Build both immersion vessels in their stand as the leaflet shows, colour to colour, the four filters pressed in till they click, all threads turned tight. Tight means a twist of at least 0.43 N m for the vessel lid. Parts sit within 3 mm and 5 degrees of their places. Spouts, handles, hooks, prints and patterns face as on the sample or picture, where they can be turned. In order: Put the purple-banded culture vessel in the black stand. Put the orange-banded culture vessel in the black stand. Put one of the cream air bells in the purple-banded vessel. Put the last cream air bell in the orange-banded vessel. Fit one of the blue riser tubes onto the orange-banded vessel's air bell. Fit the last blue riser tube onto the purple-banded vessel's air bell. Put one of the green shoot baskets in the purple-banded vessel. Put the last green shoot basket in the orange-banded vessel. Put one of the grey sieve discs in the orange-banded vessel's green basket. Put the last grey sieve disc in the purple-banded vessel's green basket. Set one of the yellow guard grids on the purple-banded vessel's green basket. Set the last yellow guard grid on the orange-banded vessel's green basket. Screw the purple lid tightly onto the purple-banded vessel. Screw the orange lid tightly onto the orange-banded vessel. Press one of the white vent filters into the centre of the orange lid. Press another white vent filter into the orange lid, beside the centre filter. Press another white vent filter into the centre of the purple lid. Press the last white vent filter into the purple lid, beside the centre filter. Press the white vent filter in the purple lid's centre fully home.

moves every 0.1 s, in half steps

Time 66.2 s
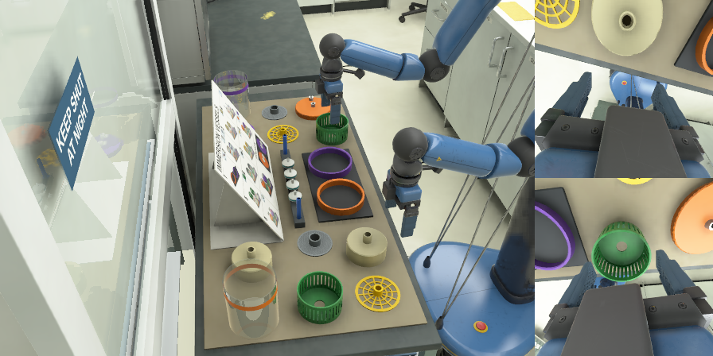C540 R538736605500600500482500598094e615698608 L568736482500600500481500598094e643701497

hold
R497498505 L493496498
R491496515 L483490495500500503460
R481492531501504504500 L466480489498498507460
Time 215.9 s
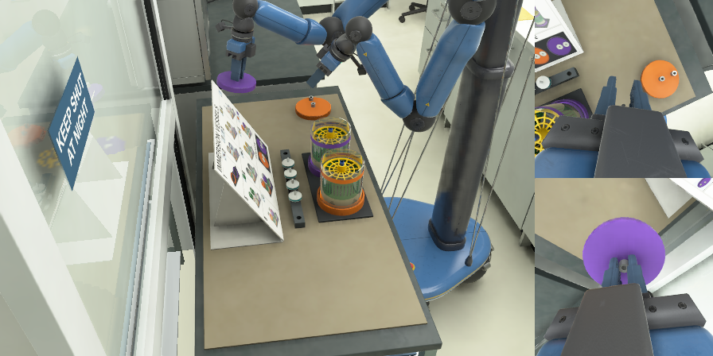C540 R465708622481598492454485412015e542687653 L524708611447581523546505589025e602723581

R501454502e499458498 L500456500e500460500
R500456500e499458498 L500456500e500460500
R500462500e500460500 L500460500e504460499
R500460500e500458500 L500458500e504460499
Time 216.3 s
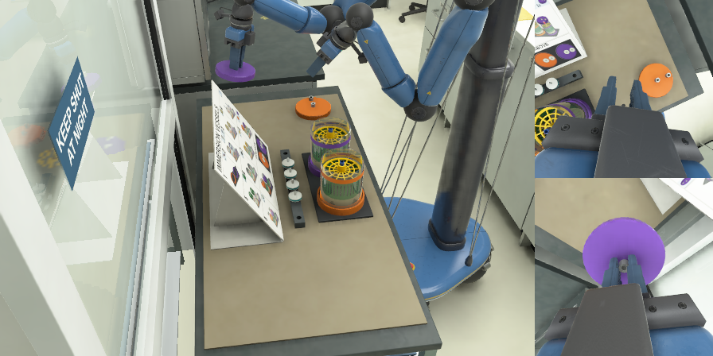C540 R464699622481598492454484412015e542677653 L524699611447581524546505589025e602714581

R500456500e500456500 L503456500e502458499
R502454499e499456498 L503456500e502458499
R503456500e500458500 L500458500e502458499
R501458502e500458500 L500458500e502458499
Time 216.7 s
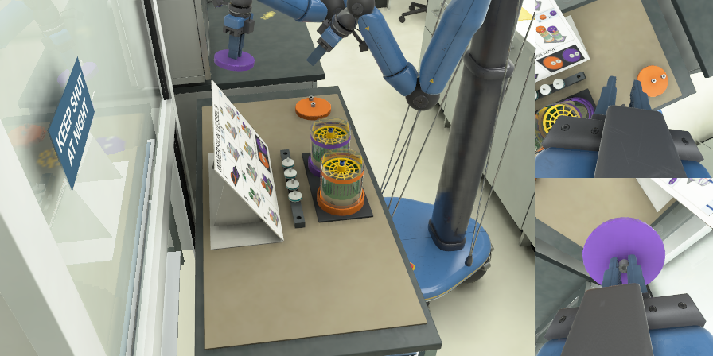C540 R465689622481598492454484412015e542668653 L524689611447581524546505589025e602704581

R500458500e500458500 L500458500e502460499
R500460500e500460500 L500462500e504460499
R500468500e503462500 L500468500e510462497
R500478500e503472500 L502478499e512470496
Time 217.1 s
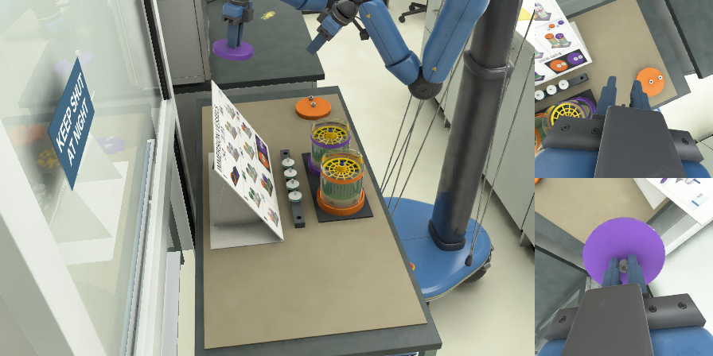C540 R464681622481598492454484412015e542659653 L524681611447581523546505589025e603695580

R503486500 L503486500e506486498
R503494500
hold
L497498500
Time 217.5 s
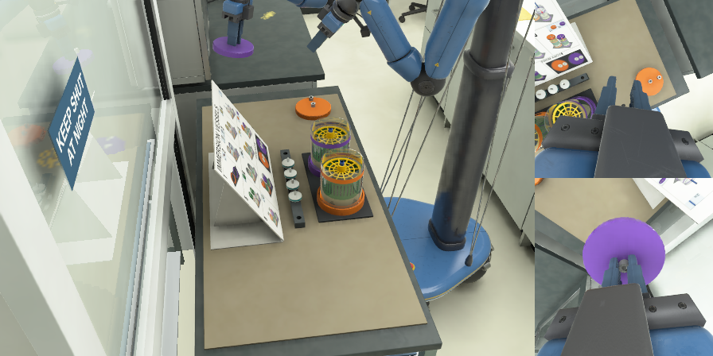C540 R465679622481598492454484412015e542657653 L524679611447581523546505589025e603693580

hold
hold
R509502493 L501502489
R522508483502498499500 L502506473
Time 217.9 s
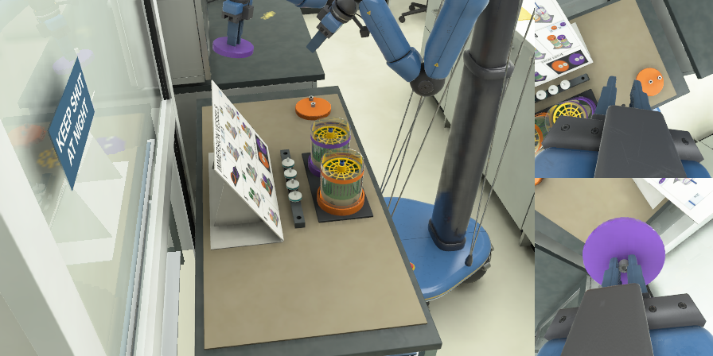C540 R465680622481598492454484412015e543657653 L523680610447581523546505589025e604693580

R538516464504490499500 L503512449498504501500
R548522449504482499500 L503518426494508499500
R554528436506474498500 L503522411492508499500
R556530429508468497500 L504524402489510499500
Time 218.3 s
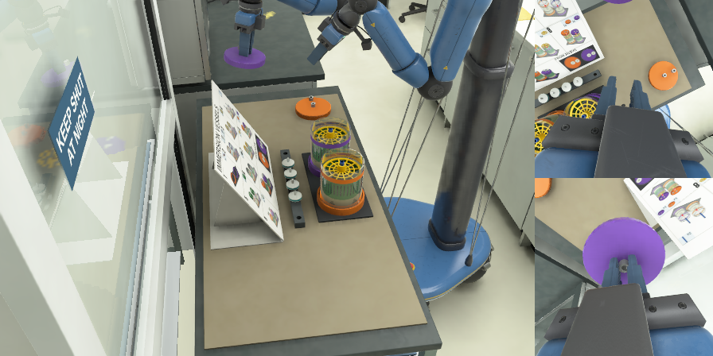C540 R475685611483598494466488407015e549662648 L524684595448582523550508586025e608694575

R559532430508468497500 L503524401489512499500
R560532431506466495500 L501526402489512499500
R560530434506466495500 L501526402489512499500
R563530437506466495500 L502526403490512497500
